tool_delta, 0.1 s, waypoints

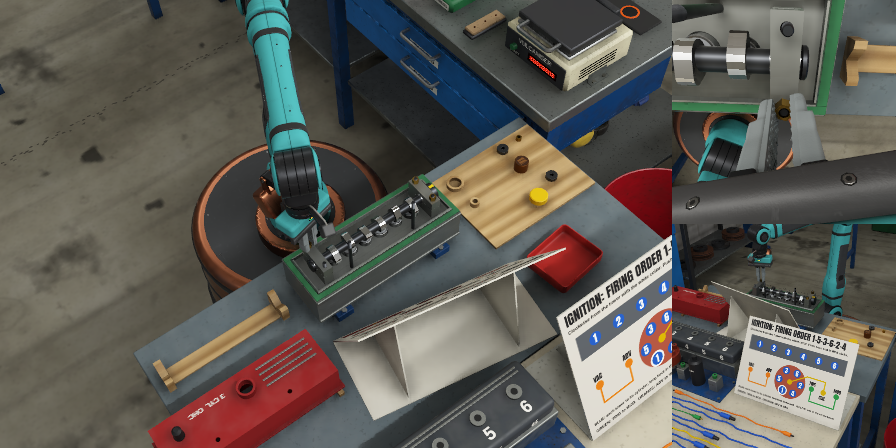R -153 1388 953, 0 100 0, -64 0 -77, 12. Camera 1553, -6 81 58, 100 7 0

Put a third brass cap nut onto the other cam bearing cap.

R500501501500500519488
